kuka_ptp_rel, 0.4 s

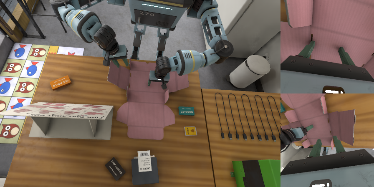R joints 123 42 -83 103 105 -82 55, 501 -131 172, -4 33 -94, 11 -94 -33, 40. L joints 112 25 -93 97 -99 84 -101, 501 82 15, 1 0 -100, 10 -99 0, 80. Torso joints 358. Base. Camera 984 -17 889, -42 1 -91, -15 99 8

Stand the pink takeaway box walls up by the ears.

R: PTP_REL {A1 0.48, A2 0.91, A3 -0.38, A4 4.05, A5 -1.84, A6 0.48, A7 3.44}
R: GRIP(35.2)
L: PTP_REL {A1 1.74, A2 -0.06, A3 1.45, A4 -0.58, A5 2.96, A6 2.34, A7 -1.12}
L: GRIP(39.6)
